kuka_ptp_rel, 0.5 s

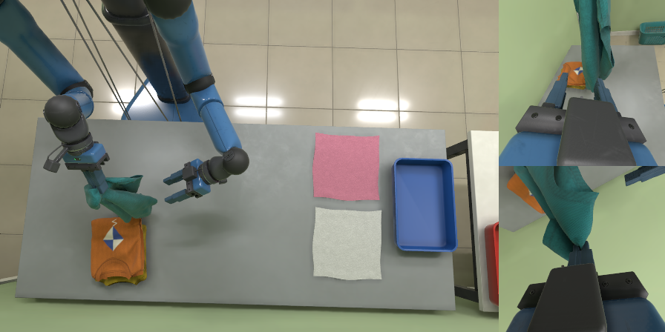R joints -37 20 133 -16 -109 -146, 502 28 455, 69 19 -70, 3 96 29, 4. L joints 26 6 112 71 -103 -88, 493 187 340, 35 -85 -39, -91 -21 -36, 52. Torso joints 787. Base. Camera 603 416 1452, -17 0 -99, -4 100 1

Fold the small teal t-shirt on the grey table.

R: GRIP(0.0)
